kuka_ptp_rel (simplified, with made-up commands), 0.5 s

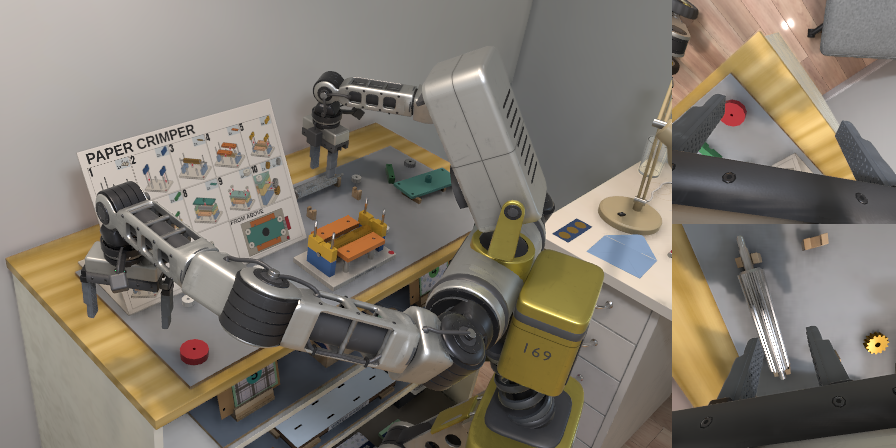R joints 106 45 -113 59 -76 88 -60, 549 -394 95, -1 -2 -100, -94 34 0, 44. L joints 121 40 -123 66 -64 89 -51, 539 324 170, 0 0 -100, 94 34 0, 110. Torso joints 327. Base. Camera -97 1053 1016, 31 -77 -56, -89 -44 10

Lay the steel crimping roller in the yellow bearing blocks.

R: PTP_REL {A1 -4.30, A2 -3.58, A3 0.97, A4 -10.05, A5 1.57, A6 -1.25, A7 -6.08}
